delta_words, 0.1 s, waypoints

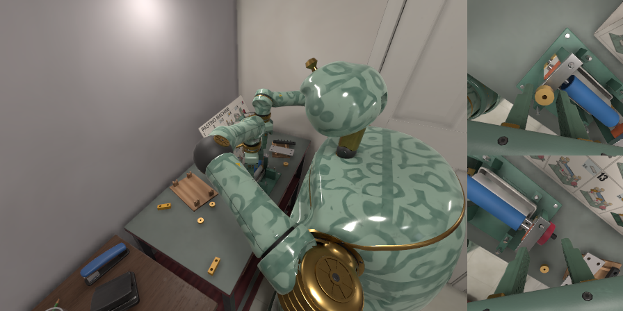R 107 563 823, 0 100 -1, -35 1 94, 44. L 50 588 650, 0 100 0, 4 0 100, 32. Base. Camera 1514, -2 61 79, 100 3 0

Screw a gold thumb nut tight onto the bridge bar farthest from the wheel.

R right 0 L right 0 ccw 11 B500500500
